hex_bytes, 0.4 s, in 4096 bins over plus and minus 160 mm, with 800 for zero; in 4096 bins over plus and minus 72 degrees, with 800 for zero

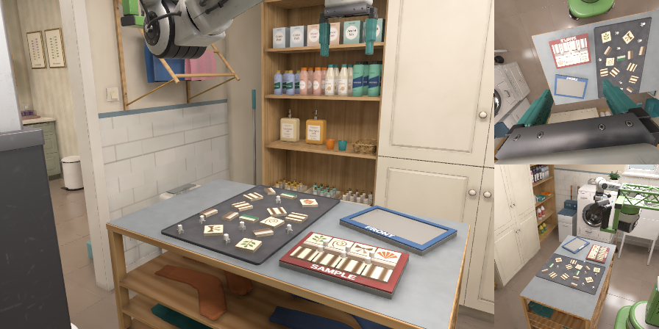R 229 -46 886, 0 100 0, -84 0 55, 94. Base. Camera 472, 0 24 97, 100 2 0

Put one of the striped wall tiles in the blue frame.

8008008008008008000008A07B77F0
